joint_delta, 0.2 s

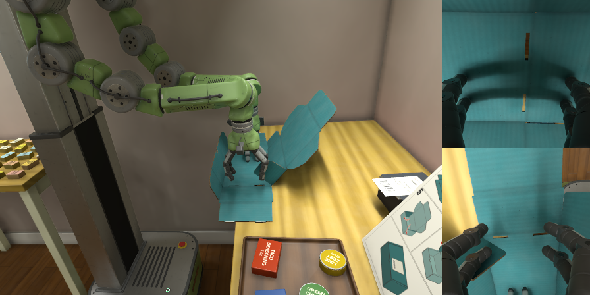R joints -7 -4 51 43 146 107 -24, 520 -144 64, 2 1 -100, -100 6 -2, 74, tips 18 -45 147, 18 45 147, -18 45 146, -18 -44 146. L joints -11 17 10 61 147 105 68, 531 110 15, 1 0 -100, 0 100 0, 126, tips 18 74 146, 18 -75 146, -18 -74 146, -18 74 147. Torso joints 807. Base. Camera 574 -867 521, -15 88 -44, 99 12 -10

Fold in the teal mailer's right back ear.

R556484512505490516474500t500500500i500500500m500500500r500499500 L501503489489512481502491t500493503i500508503m500503501r500495502 B500500500
